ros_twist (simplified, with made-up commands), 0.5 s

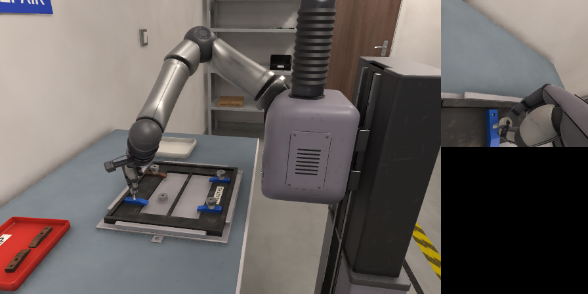R 457 -35 52, 0 0 -100, 70 -71 0, 5, tips 12 27 104, 13 50 106, 6 38 53, -9 36 47. Base. Camera 124 589 458, 15 -91 -40, -99 -16 0

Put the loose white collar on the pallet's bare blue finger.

twist: {linear: {x: 0.000, y: -0.001, z: -0.005}, angular: {x: 0.00, y: 0.00, z: 0.00}}
gripper: {position: 0.000}
thumb: {thumb_x: 0.000, thumb_y: 0.000, thumb_z: 0.000}
index: {index_x: 0.000, index_y: 0.000, index_z: 0.000}
middle: {middle_x: 0.000, middle_y: 0.000, middle_z: 0.000}
ring: {ring_x: 0.000, ring_y: 0.000, ring_z: 0.000}
cmd_vel: {linear: {x: 0.000, y: 0.000}, angular: {z: 0.000}}
